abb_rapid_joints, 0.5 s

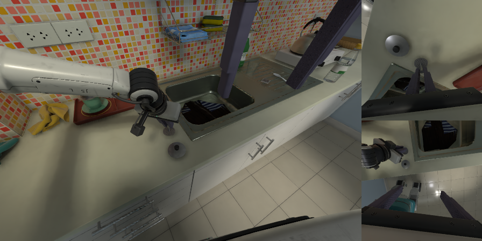R joints 154 43 -112 107 -40 102 -120, 318 -194 315, 0 0 -100, 0 -100 0, 128. L joints 109 13 -112 100 -98 57 -116, 504 -39 49, 38 -20 -90, 47 88 0, 13. Torso joints 362. Base. Head -12 46. Camera 149 -16 432, 68 -14 -72, -20 -98 0
T_ROB_R: MoveAbsJ [154.0,43.1,-111.6,106.8,-40.3,101.6,-120.0], vmax, fine, tool0;
T_ROB_R: g_MoveTo 128.0;
T_ROB_L: MoveAbsJ [108.9,12.5,-111.8,99.9,-97.8,57.0,-116.2], vmax, fine, tool0;
T_ROB_L: g_MoveTo 13.1;
Set_torso [361.6];
Set_base [0.0,0.0,0.0];
Set_head [-11.6,45.8];

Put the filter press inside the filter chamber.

T_ROB_L: MoveAbsJ [112.2,16.2,-109.3,99.8,-92.8,60.2,-120.6], vmax, fine, tool0;
T_ROB_L: g_MoveTo 10.1;
Set_head [-11.7,45.7];
